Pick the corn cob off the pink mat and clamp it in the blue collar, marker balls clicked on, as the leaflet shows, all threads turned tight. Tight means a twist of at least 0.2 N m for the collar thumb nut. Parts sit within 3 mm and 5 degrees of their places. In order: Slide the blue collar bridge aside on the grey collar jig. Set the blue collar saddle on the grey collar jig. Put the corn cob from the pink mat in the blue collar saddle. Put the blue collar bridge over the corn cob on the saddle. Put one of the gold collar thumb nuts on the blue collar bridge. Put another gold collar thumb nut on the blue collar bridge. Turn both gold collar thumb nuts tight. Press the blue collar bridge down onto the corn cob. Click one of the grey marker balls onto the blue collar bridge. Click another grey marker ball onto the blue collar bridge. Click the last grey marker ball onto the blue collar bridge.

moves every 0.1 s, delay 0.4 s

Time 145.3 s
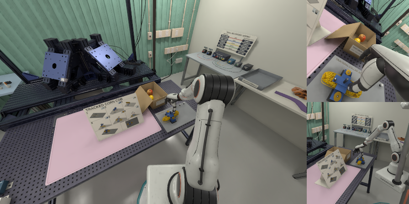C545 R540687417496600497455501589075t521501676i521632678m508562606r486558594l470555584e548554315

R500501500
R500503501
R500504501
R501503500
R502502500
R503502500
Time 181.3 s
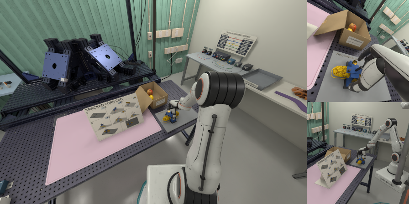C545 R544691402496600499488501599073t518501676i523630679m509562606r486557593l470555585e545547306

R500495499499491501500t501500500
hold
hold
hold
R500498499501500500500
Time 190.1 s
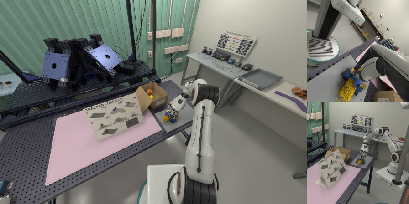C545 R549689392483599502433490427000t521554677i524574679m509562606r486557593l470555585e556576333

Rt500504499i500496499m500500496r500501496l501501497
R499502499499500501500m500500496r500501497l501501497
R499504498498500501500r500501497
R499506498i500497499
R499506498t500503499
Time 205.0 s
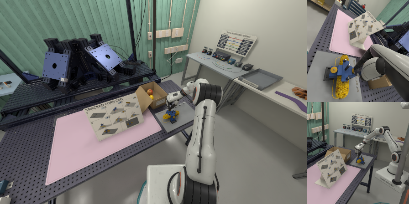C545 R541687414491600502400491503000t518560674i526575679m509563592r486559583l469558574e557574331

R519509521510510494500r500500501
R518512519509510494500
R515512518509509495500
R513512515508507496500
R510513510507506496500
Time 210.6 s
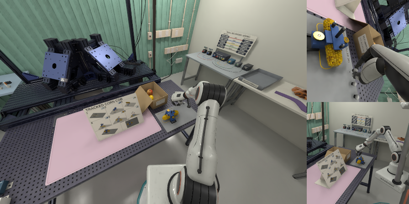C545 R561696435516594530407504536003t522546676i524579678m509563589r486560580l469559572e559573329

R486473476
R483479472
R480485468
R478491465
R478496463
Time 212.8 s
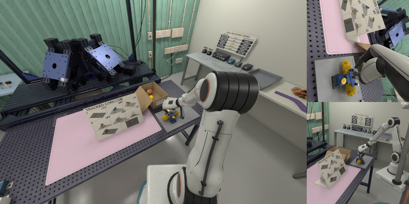C545 R536680396517594530407505537004t522546676i524579678m509564589r486560579l469559572e545543299

Rt504525492i503477491r499501500
R501500499
hold
Rt504529490i505473489
R500501499500500499500t504532488i506470487
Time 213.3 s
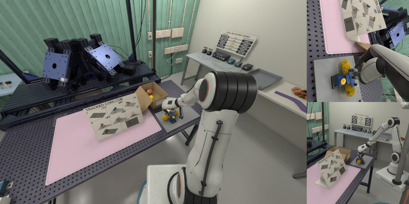C545 R535681397518594530407506537004t522546676i524579678m509564589r486560579l469559572e544543299

R500502500t504534487i505468485
R500504499499500499500
R501506499i506469486
R501508499
R501510499
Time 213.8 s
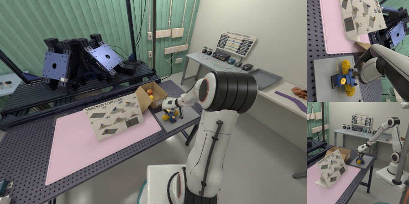C545 R535681397519593530407507537003t523547676i526579678m509564589r485561580l469559572e544543299

R501512499t503533487i506468485
R501513500
R501510500
R502509499
R501509498
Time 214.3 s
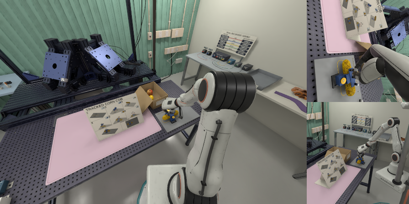C545 R536682397520593530407508537003t522547676i523579678m509564589r485561580l469559572e544543300

R500507498
R500504497t509532488
R499503497500500500500
R499499497
R498496496
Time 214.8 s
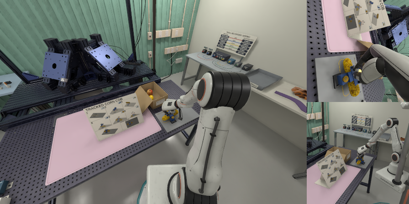C545 R536686398520593530407508537002t518548676i524578678m509564589r485561580l469559572e545545303

R498494496
R498493497
hold
Rt508533488i505471487
R500499499
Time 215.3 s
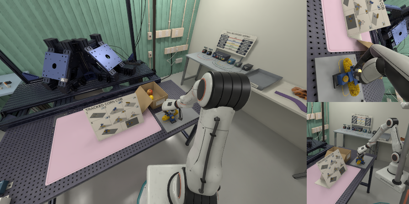C545 R536686397520593530408508537002t519548676i524578678m509564589r485561580l469559572e545545302

hold
Rt506525492i504477491
Rt501508498i501492497
Rt499499500i500500499
Rt499499500i500501500
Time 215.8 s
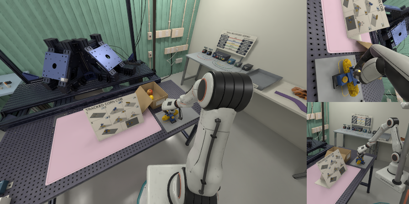C545 R536684397520593530407508537001t520548676i523577678m509564589r485561580l469559572e544544301

Rt500499499
Rt500499499i500501499
Rt500496499i499506499m500499502r500499502l500499502
Rt501496500i498511499m500500503r500498506
Rt502497501m500498510r500498505l501497507
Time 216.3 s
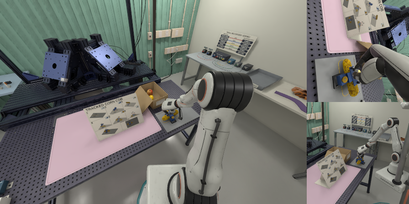C545 R536684397520593530407508537005t520545677i523580678m509564589r485561580l469559572e544544301

Rt501500501i499505501m500499506r500498509l501499504
Rt501503501m499499510l501498507
Rt500503500m499500507r500499507l501499506
R500498499i500498500m499500507r500500503
R500495498500499502500r500500502
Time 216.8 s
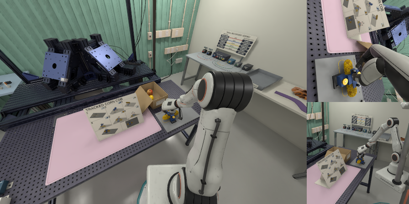C545 R536684397520593530407508537015t521540676i522589677m510563593r485559585l469558575e544544301

R500491497500498503500i500499500
R500488498501499503500l500500501
R499487499t500502500i501497500m499500501l501500501
R499490499t500505500i501494500
R500494499i501494500
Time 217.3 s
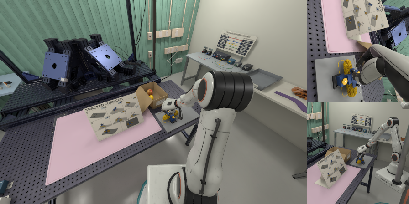C545 R535683397519594530407507537011t521543677i522590678m509561604r486557593l470556584e545544301

Rt500504500i501494500
Rt500504500i501494500
Rt500504500i501494500
R500499499t500504500i500494500
Rt500504500i500494500
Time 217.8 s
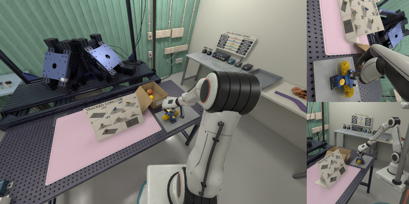C545 R535678397516594531407504536005t521547677i523585678m508561605r486557593l470556585e545542297

Rt500504500m501501500
R500500499t500505500
R500502499t500505500
R500504499t500505500
R500505499t500507497i501491497m500500499r500500499l500500499
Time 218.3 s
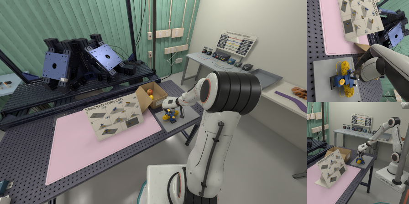C545 R535678397516594531407504536000t522552677i524577679m508561605r486557593l470556585e545542297

R501505499t500503498i500495498m500499495r500500496l500500496
R501505499
R501505499t501504499i501496499m500500495r500500496l501501496
R501505499m500501496r500501497l500501497
R501504500t500504499r500501497
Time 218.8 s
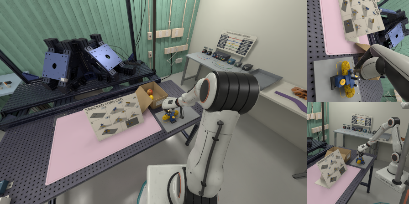C545 R535680397516594530407504536000t521557677i524575679m509562605r486557593l470556584e545543299

R501504500
R502505500l501500499
R502505499i500496499
R501506499t501505499i501493498m500500501l501500501
Rr500500501
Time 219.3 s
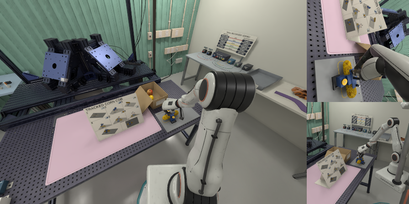C545 R535683397516594530407504536000t522556676i524574679m509562598r486558587l469557579e545544301

Rt503505499i501492498m500499502r500500502l500500502
hold
R501504498499500500500
hold
hold
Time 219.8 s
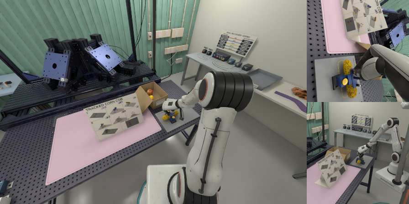C545 R536684397516594531407504536000t518558676i524572678m509562598r486558587l470557579e546545302

R500495497
R499487496
R499484497t504506499i501494498m500500501
R500486499t503503500i500501500m500500502r500500502l501499502
R500492499m500500503r500499503
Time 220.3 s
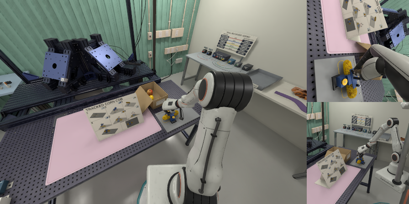C545 R535684397516594530407504536000t518559676i524570678m509561599r486558589l469557580e546545302

Rt504503500i500502501m500500503l501499503
Rt504503500m500500503r500500502
Ri499502500r500500502l500500502
Rt503503499m500500502
Rt503502499
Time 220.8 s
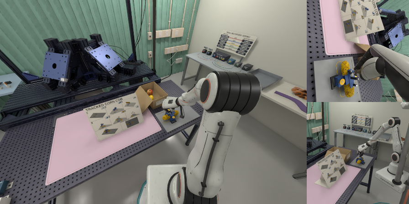C545 R535678396516594530407504536000t518555677i524571678m509561601r486558590l470556582e545542297

Ri500502501
Ri500503501
hold
Rt503505499i500499500
Rm500500498r500500498l501500499
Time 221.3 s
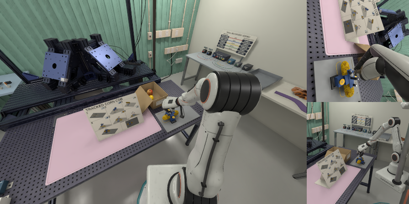C545 R535678396516594530407504536000t518555677i524571678m509561605r486557593l470556584e545542297

Rm500500497l501500498
Rt503504499m500500497r500500497l500501497
Rm500500497
Rr500501498l500501498
Rm500500498r500501498
hold
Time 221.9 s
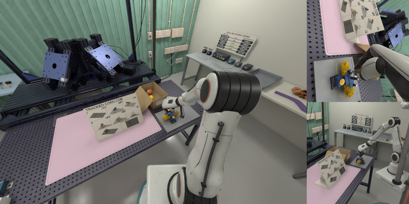C545 R535678396516594530407504536000t518557677i524574679m509561603r486557592l470556583e545542297

Rm500500499
Rt503503499i501498499l501500499
hold
Rm500501499r500500499
Rm500501498r499500498l500500499
R500499500t502503499
R501498500500501500500l500500499
R502497501499503501500m500500499r500501499
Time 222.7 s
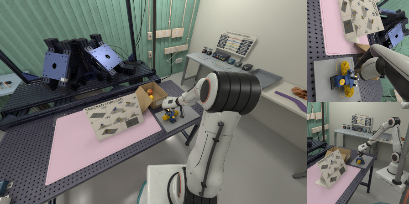C545 R535678396516594530407504536000t519557676i524574678m509562600r486558588l470557580e545542297

R503497502499505503500t502502499i500498499
R505497504499507504500t502495500i499505501m500499502r500500502l501500501
R506498504498509505500t502484501i498518502m500499506r500498504l501498504
R507499505497511505500t502477501i498523501m500500508r500497505l501498504
R507501505497512506500t500482500i498519499r500499504l500498504
R505503504497512505500t500491500i499509499r500500503l500500502
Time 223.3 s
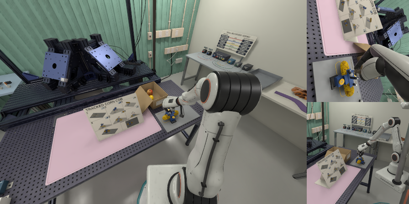C545 R536677397515595528408503540000t519558676i525574678m509563597r486558586l470557578e545542297

R504504503498510504500t500498500i499503499r500501502l500501502
R503504502498508503500
R502504501499506502500t500501500r500501501
R501504500500503501500
R500502499500501501500
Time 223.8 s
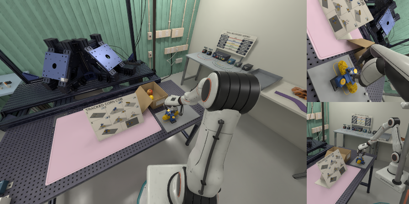C545 R538678400511597520418497558023t521535676i522598679m509562605r486556592l470555584e546544299

R501501499
hold
R500499499t500501500
hold
R500499499t500503500i499498500
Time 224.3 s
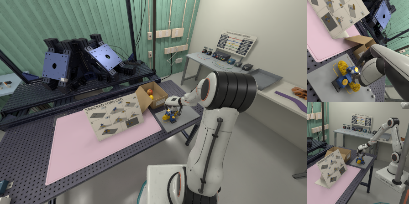C545 R539681400508598517424495565023t521536677i522598678m509562605r486557594l470556585e547545301

R501501499i500498500m500499499r500500499
R501503498t501508498i501493498m500499496r500500497l501500497
R501506498501500500500t500501500i500499500m500499500r499500500l501500500
R501509498t500505499i500496499m500500499r500500499l500500499
R501510498t501508498i501493498m500500496r500500496l500500497
R500510498t500499500i499501500m500501501r500500501l500500501
